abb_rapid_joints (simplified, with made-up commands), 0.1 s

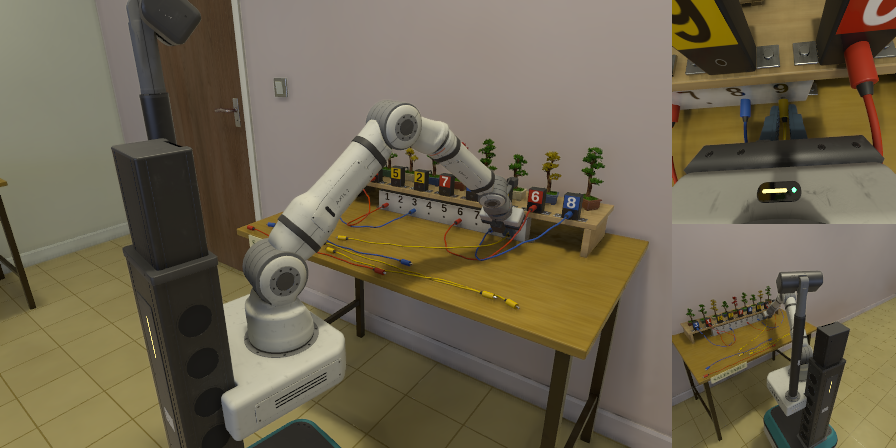R joints 11 42 87 55 18 -70, 801 -92 34, 66 12 -74, 18 -98 0, 13. Torso joints 310. Base. Camera -370 -766 568, 57 74 -36, 78 -63 -4
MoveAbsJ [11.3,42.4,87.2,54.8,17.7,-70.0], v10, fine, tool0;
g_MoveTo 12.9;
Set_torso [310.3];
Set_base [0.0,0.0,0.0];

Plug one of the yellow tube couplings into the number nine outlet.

MoveAbsJ [10.9,43.9,84.8,55.6,17.6,-70.2], v100, fine, tool0;
g_MoveTo 0.0;
Set_base [0.2,0.0,0.0];
